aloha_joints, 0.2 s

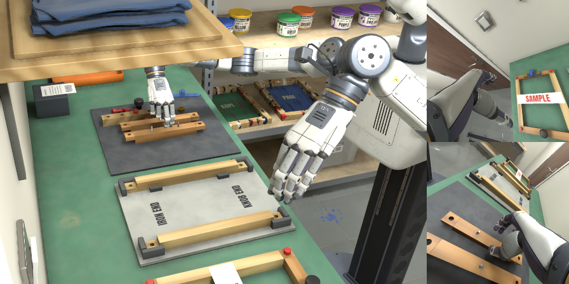R joints 39 62 -18 66 98 -102 -85, 493 -507 76, 0 1 -100, 18 98 1, 38, tips 15 21 125, 23 73 126, 6 73 126, -10 40 66, -22 39 60. L joints 110 41 -71 84 71 -102 50, 611 254 412, 0 0 -100, -97 -24 0, 96, tips 15 12 123, 21 -106 124, 4 -106 125, -13 -107 122, -28 -104 102. Torso joints 629. Base. Camera 1096 750 924, -44 -70 -56, -86 50 5
[1.924, 0.720, -1.238, 1.468, 1.235, -1.780, 0.875, 1.00, 0.015, 0.012, 0.123, 0.021, -0.106, 0.124, 0.004, -0.106, 0.125, -0.013, -0.107, 0.122, -0.028, -0.104, 0.102, 0.675, 1.088, -0.308, 1.154, 1.717, -1.774, -1.486, 0.39, 0.015, 0.021, 0.125, 0.023, 0.073, 0.126, 0.006, 0.073, 0.126, -0.010, 0.040, 0.066, -0.022, 0.039, 0.060, 0.629, 0.000, 0.000, 0.000]

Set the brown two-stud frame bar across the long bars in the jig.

[1.924, 0.719, -1.238, 1.467, 1.236, -1.780, 0.875, 1.00, 0.015, 0.012, 0.123, 0.021, -0.106, 0.124, 0.004, -0.106, 0.125, -0.013, -0.107, 0.122, -0.028, -0.104, 0.102, 0.680, 1.087, -0.311, 1.150, 1.712, -1.776, -1.487, 0.39, 0.015, 0.020, 0.125, 0.023, 0.074, 0.126, 0.006, 0.074, 0.126, -0.010, 0.040, 0.067, -0.021, 0.039, 0.060, 0.629, 0.000, 0.000, 0.000]
